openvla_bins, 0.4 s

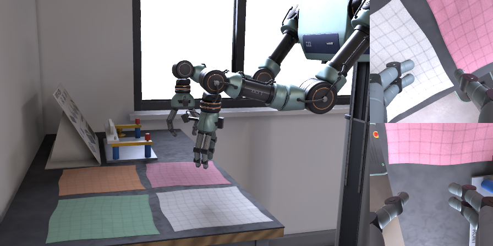R -6 34 1471, 1 99 11, -98 3 -19, 58, tips 0 -42 146, 12 33 147, -12 33 147. L 61 107 1142, -7 96 26, 36 -22 91, 58, tips 0 42 146, 12 -33 147, -12 -33 146. Base. Camera 426, 1 -98 -19

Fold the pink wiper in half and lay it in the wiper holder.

126 137 117 122 130 127 91 128 132 128 128 126 128 128 128 128 120 132 143 131 173 143 86 128 123 128 128 130 128 128 128 128 128 128 128
